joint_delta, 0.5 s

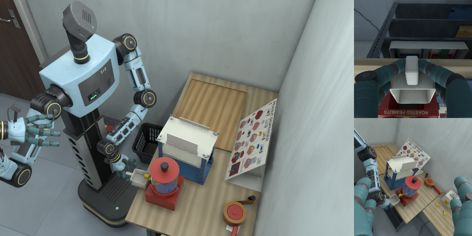R joints 15 56 69 124 -46 111 -112, 248 -333 622, 52 75 -41, 85 -41 33, 112, tips 19 -66 131, 19 66 131, -19 66 131, -19 -66 131. L joints 39 -9 -98 77 14 -91 21, 331 -108 59, 45 12 -89, -27 96 -1, 10, tips 19 12 131, 19 -15 131, -19 -41 131, -19 40 131. Torso joints 903. Base. Camera 938 -624 1480, -34 52 -78, 83 56 2

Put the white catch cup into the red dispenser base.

R500499500500500500500500t500500500r500500500 L507477506460508524472490t500486494i500521491m500524496r500477496 B500500500
